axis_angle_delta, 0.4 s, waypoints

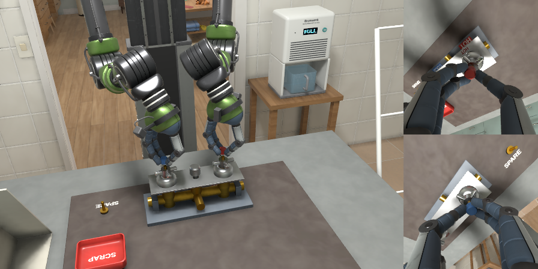R 576 -77 170, -5 -5 -100, -70 -71 7, 8, tips 0 -14 144, 12 9 145, -12 13 146. L 575 73 171, -5 -5 -100, 70 71 -7, 7, tips 0 14 144, 12 -13 146, -12 -6 144. Base. Camera 1346 -131 693, -84 17 -51, 22 98 -4

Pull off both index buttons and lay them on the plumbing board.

right position: -1.2 -4.0 -0.6; rotation: 0.01 0.00 -1.00 7.3; gripper: 0.0; thumb: 0.0 0.8 -0.3; index: 0.0 -0.5 -0.2; middle: 0.0 -1.1 -0.5
left position: -2.3 3.5 -0.9; gripper: 0.0; thumb: 0.0 -1.2 -0.5; index: 0.0 1.6 -0.8; middle: 0.0 0.4 -0.2
base: 0.0 0.0 0.0
